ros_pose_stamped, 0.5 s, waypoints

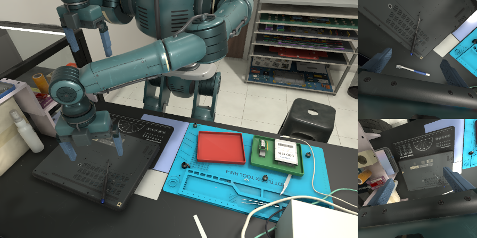R 319 -149 336, 0 0 -100, 0 100 0, 110. L 552 -18 174, 0 -1 -100, -45 89 -1, 110. Base. Camera 825 327 625, -69 -28 -67, -35 94 -3
right_pose: {position: {x: 0.3191, y: -0.1493, z: 0.3359}, orientation: {x: 0.000, y: -1.000, z: -0.001, w: 0.000}}
right_gripper: {position: 0.1100}
left_pose: {position: {x: 0.5518, y: -0.0180, z: 0.1744}, orientation: {x: 0.232, y: -0.973, z: 0.004, w: 0.001}}
left_gripper: {position: 0.1100}
base: {forward: 0.0000, left: 0.0000, turn_left: 0.000}

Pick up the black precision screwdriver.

right_pose: {position: {x: 0.3323, y: -0.1445, z: 0.3319}, orientation: {x: -0.099, y: -0.995, z: -0.019, w: 0.018}}
right_gripper: {position: 0.0719}
left_pose: {position: {x: 0.5518, y: -0.0180, z: 0.1494}, orientation: {x: 0.232, y: -0.973, z: 0.007, w: 0.001}}
left_gripper: {position: 0.0700}
base: {forward: 0.0001, left: 0.0000, turn_left: 0.000}
